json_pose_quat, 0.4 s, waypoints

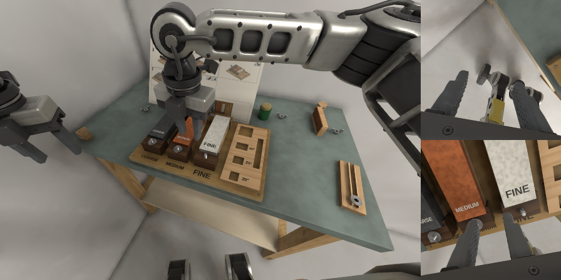R 389 20 112, 0 0 -100, -49 -87 0, 32. L 351 309 112, 0 0 -100, 26 -97 0, 58. Base. Head -5 48. Camera 118 -7 383, 66 -6 -75, -9 -100 0
{"right": {"position": [0.389, 0.020, 0.112], "rotation": [0.002, -0.968, 0.251, -0.001], "gripper": 0.032}, "left": {"position": [0.351, 0.309, 0.112], "rotation": [0.001, 0.992, 0.130, 0.002], "gripper": 0.058}, "base": [0.000, 0.000, 0.000], "head": [-0.086, 0.843]}

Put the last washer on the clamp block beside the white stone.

{"left": {"position": [0.351, 0.308, 0.112]}, "base": [0.000, 0.000, -0.148]}
